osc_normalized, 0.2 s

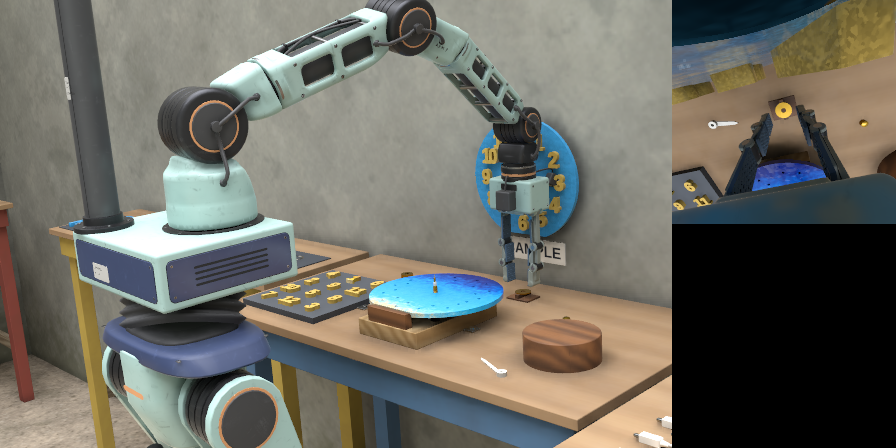R 654 -47 53, 0 1 -100, 5 -100 -1, 44. Base. Camera -623 -1126 535, 60 77 -21, 77 -63 -8

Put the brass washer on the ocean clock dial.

[0.016, -0.001, -0.079, -0.013, 0.004, 0.000, 0.36, 0.000, 0.000, 0.000]
